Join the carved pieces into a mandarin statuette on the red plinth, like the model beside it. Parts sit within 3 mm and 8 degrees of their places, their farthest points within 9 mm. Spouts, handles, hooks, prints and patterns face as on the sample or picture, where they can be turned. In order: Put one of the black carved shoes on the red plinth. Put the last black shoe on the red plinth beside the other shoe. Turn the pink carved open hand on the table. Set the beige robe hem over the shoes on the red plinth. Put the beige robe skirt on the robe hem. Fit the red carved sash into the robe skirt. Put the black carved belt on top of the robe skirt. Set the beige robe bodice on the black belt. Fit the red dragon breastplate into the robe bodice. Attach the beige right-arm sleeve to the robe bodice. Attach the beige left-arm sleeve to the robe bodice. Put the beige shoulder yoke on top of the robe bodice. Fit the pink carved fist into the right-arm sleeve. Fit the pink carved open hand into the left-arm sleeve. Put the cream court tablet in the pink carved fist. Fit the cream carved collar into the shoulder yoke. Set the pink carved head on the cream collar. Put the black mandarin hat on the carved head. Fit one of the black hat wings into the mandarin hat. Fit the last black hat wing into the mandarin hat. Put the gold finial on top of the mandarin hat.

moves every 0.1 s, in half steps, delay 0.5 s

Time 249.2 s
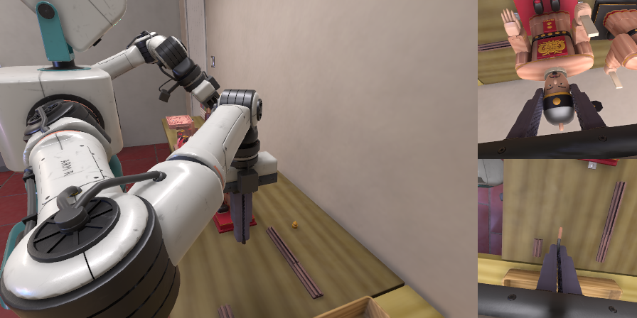C524 R508585353503600500594497535004e485530282 L503554427557579521465500594047e431498480

R506444586
R501450591502498501500
R495456594
R493460593500500500500e512454588
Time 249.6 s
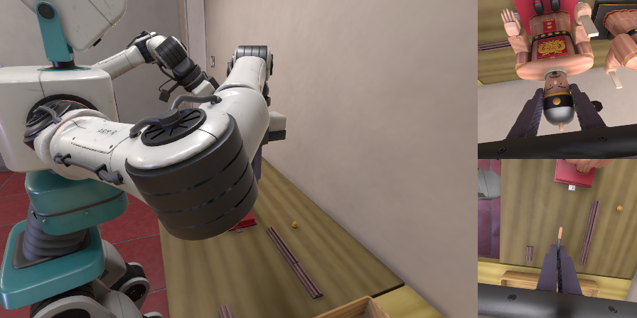C524 R513569368502600500594498535004e498518296 L503554427557579521465500594047e431498480

R494462591e505456588
R495468578502500501500e501470572
R495480553
R498490529
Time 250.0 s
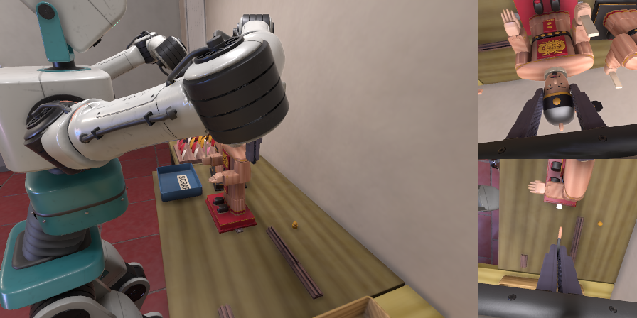C524 R514556387501600500594499535004e506506314 L503554427557579521465500594047e431498480

hold
R503500502
hold
hold
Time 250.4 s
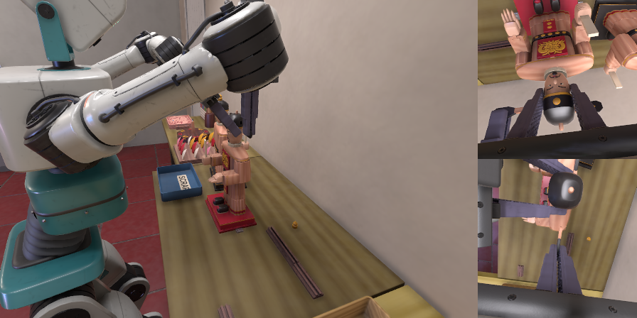C524 R512548406501600499594500535004e507497333 L503554427557579521465500594047e431498480

R500502504
R499502511
R498502512499502502500
R497502510
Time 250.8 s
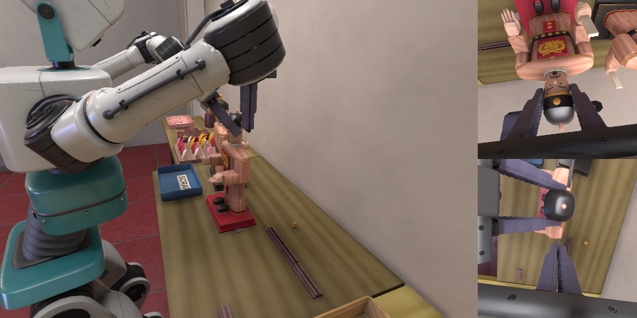C524 R512546410501600500593499535004e507496337 L503554427557579521465500594047e431498480

R498502508500500500500
R499502511
R497500514
R494502522
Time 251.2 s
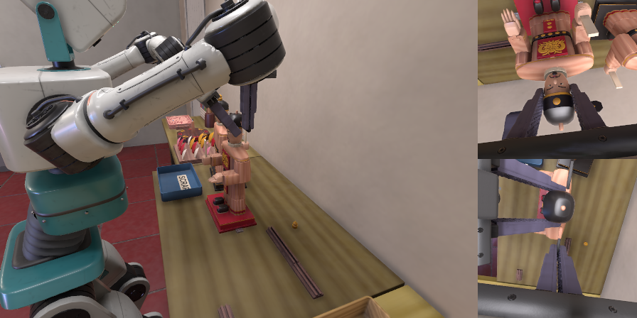C524 R512546411500600500593499535004e507496338 L503554427557579521465500594047e431498480

R491502527
R489504531
R492506523
R494506515
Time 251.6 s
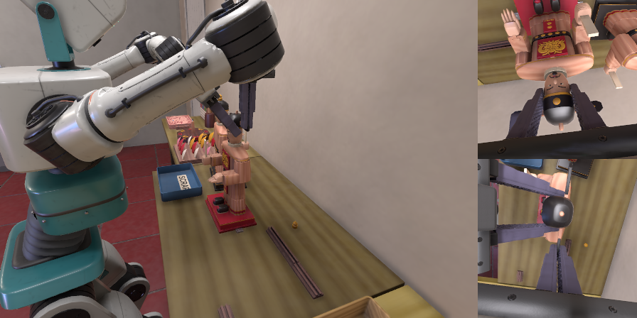C524 R511547412500600500594500535004e507496340 L503554427557579521465500594047e431499480

hold
hold
R494506515
hold
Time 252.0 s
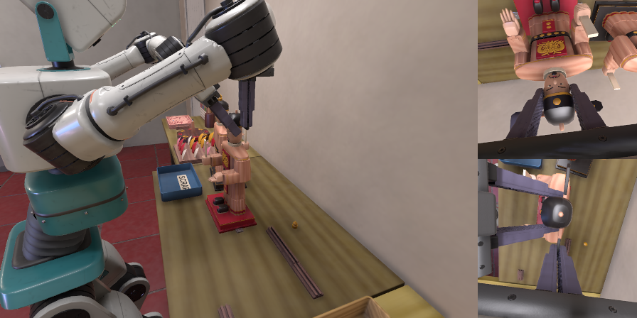C524 R511546414501600497594500534004e507495343 L503554429557579522463501593047e430499481

R493506512
R500504500
R503504490
R506504485
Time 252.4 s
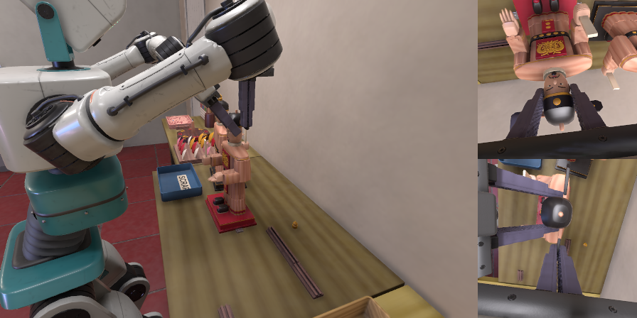C524 R511546414501600498594500534004e507495342 L503554429557579522463500593047e430499481

R508502482
R506502485
R503502490
hold
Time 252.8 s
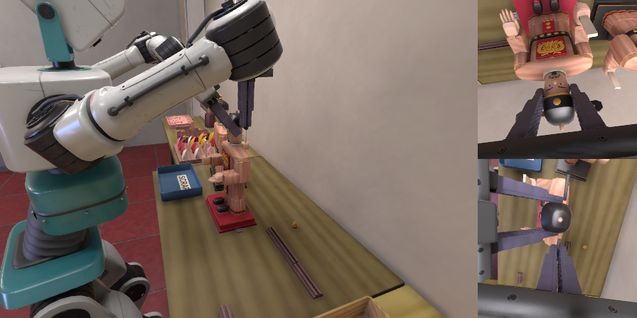C524 R510546415501600500594500535004e507495342 L503554428557579522465499594047e431498480

hold
hold
R503502502
R502502504
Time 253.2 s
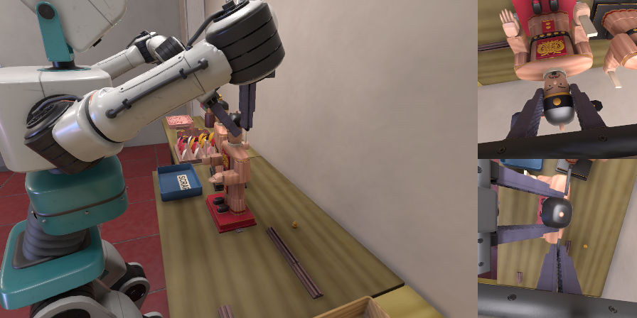C524 R511546413500600501594500535004e508496339 L503554428557579522465499594047e431498480

hold
R500500504
R499500506
R499502506
R498502508
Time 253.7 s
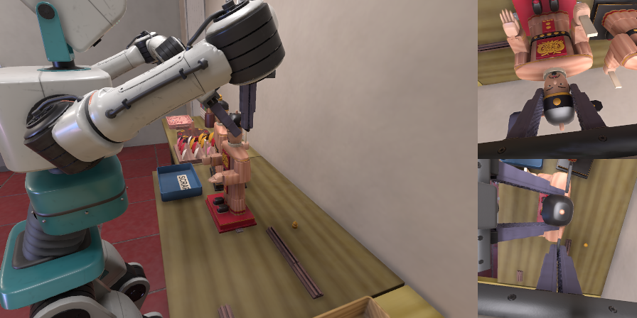C524 R511547412500600500594500535004e508496339 L503554428557579522465499594047e431498480

hold
R497502510
hold
R498504508
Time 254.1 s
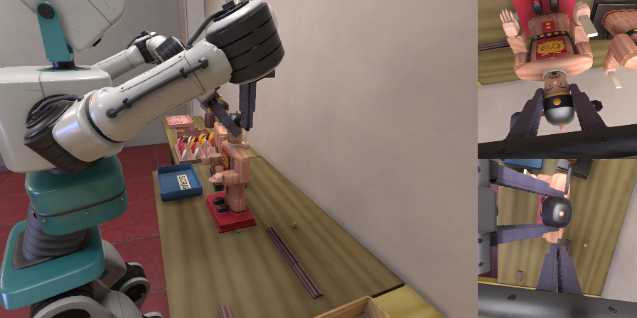C524 R511546413500600500594500535004e507496340 L503554428557579522465499594047e431498480

hold
hold
R499504506
R497504510
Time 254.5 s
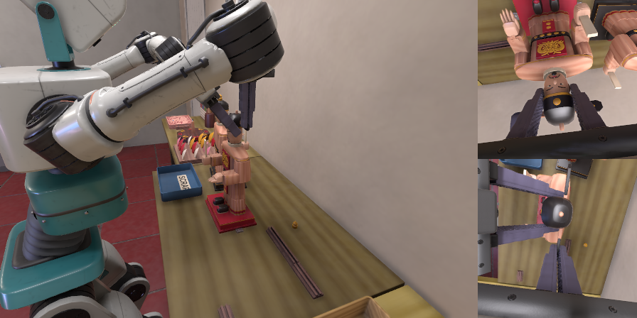C524 R511546413500600499594500535004e507496341 L503554428557579522465499594047e431498480

R494504515
R493504517
R494504515
R495504513
R498504503
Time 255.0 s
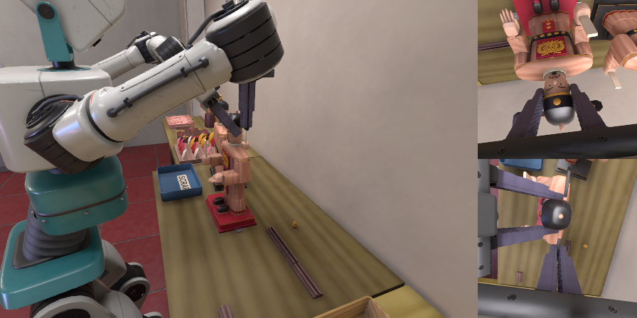C524 R511546414500600500594500535004e507496341 L503554428557579522465499594047e431498480

R501504498
R502504497
hold
hold
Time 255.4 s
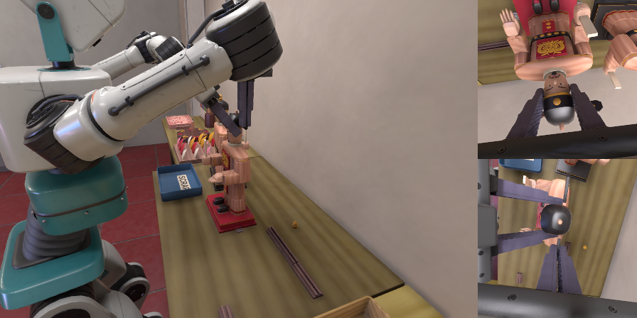C524 R510546416501600499594500535004e507495343 L503554428557579522465499594047e431498480

R502504497 L503512499
R501504494 L504514498
L504516498
L504518498
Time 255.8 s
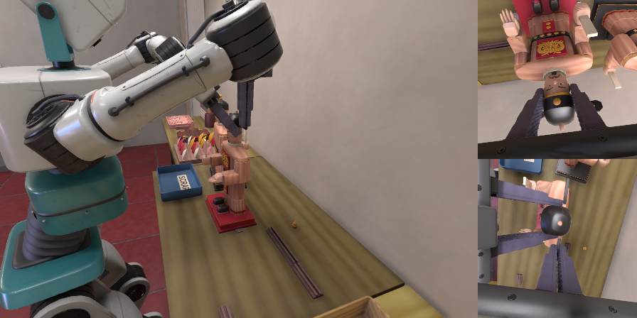C524 R510546416500600500594500535004e507496342 L503554428557579522465499594047e431498480

L504514498
L502512497
hold
hold
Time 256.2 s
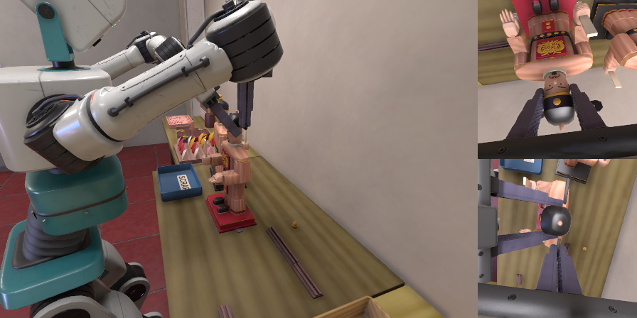C524 R510546416500600501594499535004e507496342 L503554428557579522465499594047e431498480

L502504497
L500500496
L500498496
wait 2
R502504497498500499529 L499500497497500501515
hold
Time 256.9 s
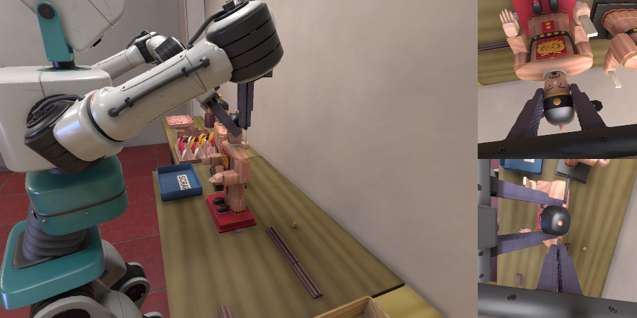C524 R510546416500600501594500535004e507496342 L503554427557579522465498594047e431498479

hold
L500500500
hold
hold
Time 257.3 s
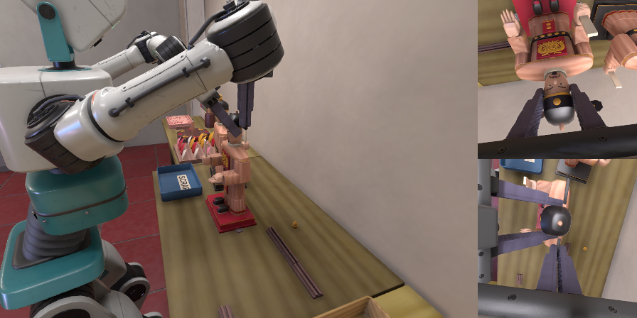C524 R510546416500600501594500535004e507496342 L503554427557579522465499594047e431498479

R498490499 L498496499
R498476499e492484502 L494490499
R512462502e491480508 L484480496
R536458505500498500500 L476470493
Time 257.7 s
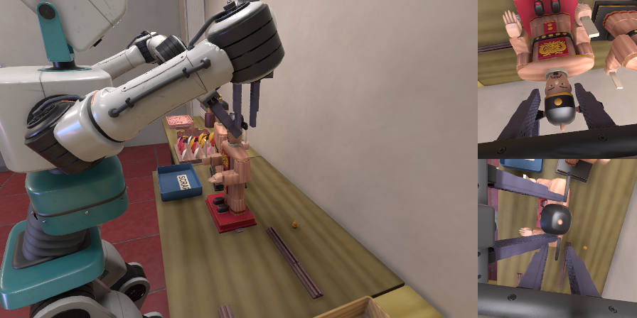C524 R510547415500600500594500535032e508496342 L503554427556580521466499594062e431498479

R562480505500496500500 L477470492
R582518505500494500500 L482476495
R590550500500494500500 L486480497
R588564495501492498500 L486478501499498502500
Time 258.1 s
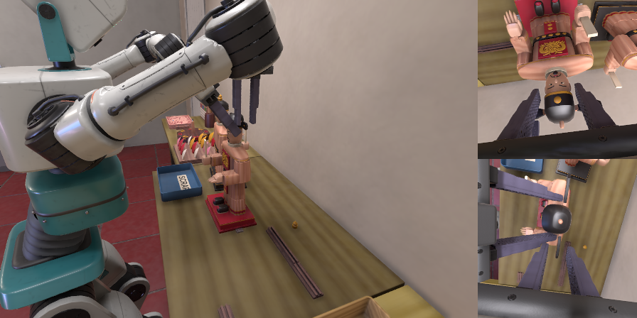C524 R510543415500600500594500535033e507494342 L502552427556580521465499594062e431498480

R580572485499492497500 L466478511498496508500
R570580478499490497500 L435484525493492517500
R560586475501490498500 L419492541489488524500
R551588476501492498500e514538483 L422496557487486527500
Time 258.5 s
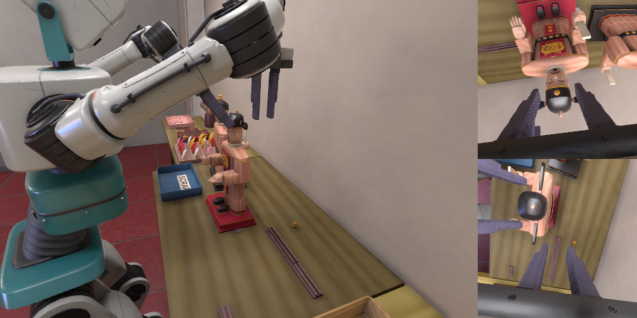C524 R525542416499600500592501538033e507495346 L497546425556580521465499594062e429494479

R539592481500494500500e511536485 L433498565486484529500
R529594486500496500500e510538490 L446498571485484531500e459508548
R522596490501496498500 L456498576485484531500e451498541
R516594493 L464496579485484531500e453502538
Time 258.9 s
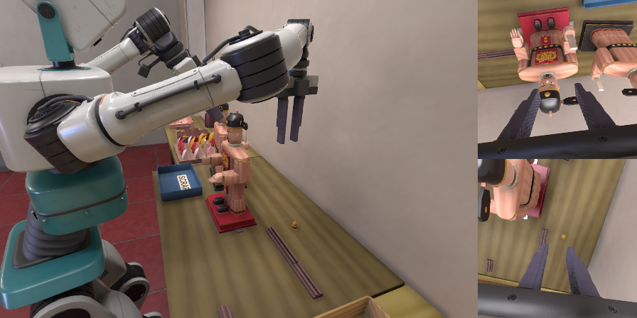C524 R541559412500600500590500544033e511504345 L487542429549585520461500592062e425492482

R510592494 L467494578484486528500e461506533
R506590497 L471496575482486527500e459498527
R505590499 L477496565484486523500e463488516
R503590499500498500500 L483496546489490515500e475490507
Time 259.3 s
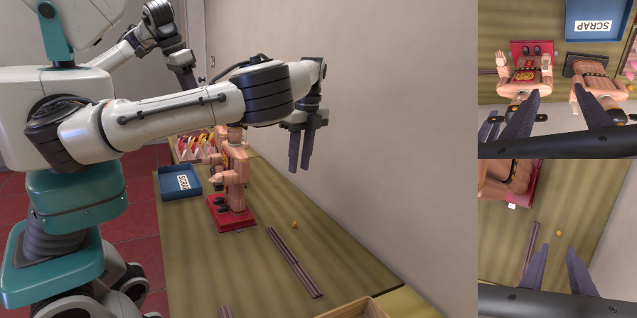C524 R549579408500600500588500548033e514512342 L473541443528595515451501587062e416494494

R501576498 L491498525495494509500e489496503
R500556500 L497498510
R499532502
R500514500
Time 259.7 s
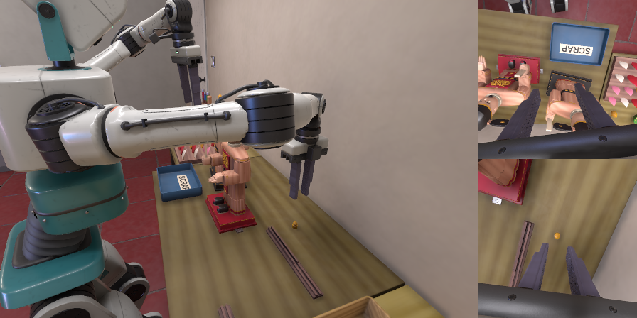C524 R551600407500600500587500549033e515521342 L467540460506600504442501581062e406494501

hold
hold
hold
hold
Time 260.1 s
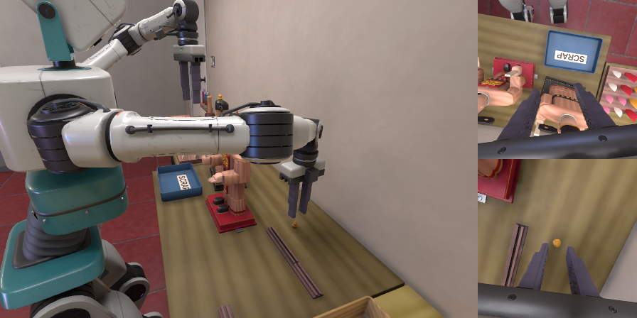C524 R551615407500600500587500550033e516528343 L465540465500600500439500579062e403492503

hold
R497498501
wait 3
R500512500
R500524500500502500500
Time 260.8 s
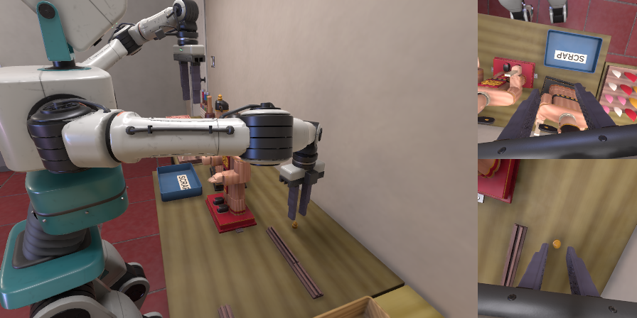C524 R551615407500600500587500550033e516529343 L465540465501600500439500579062e403492502

R500536500
R500540500
R498536499
R500528500
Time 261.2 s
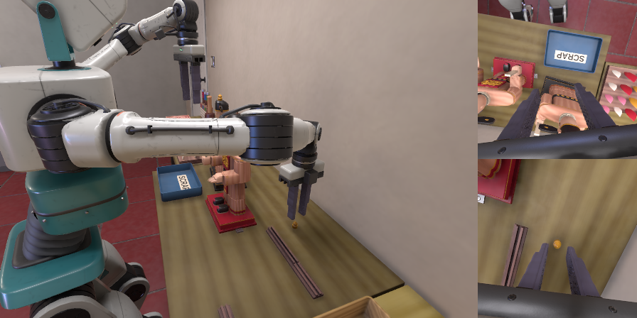C524 R551615407500600500587500550033e516529343 L465540465501600500439500579062e403492502

R500516500
hold
hold
hold
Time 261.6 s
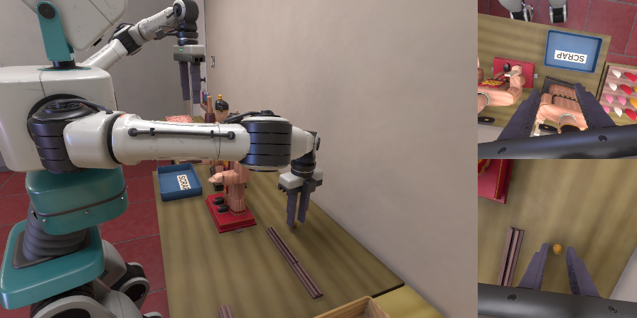C524 R551623407500600500587500549033e516532345 L465540465501600500439500579062e403492502

R500498500500500500467
hold
R500500500
hold
hold
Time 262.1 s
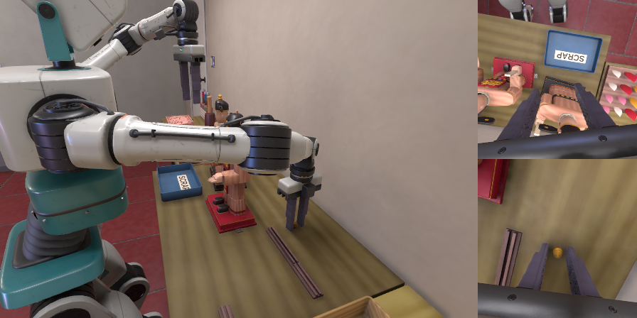C524 R551626407500600500587500549033e516534345 L465540465501600500439500579062e403492503

hold
hold
hold
R500492500
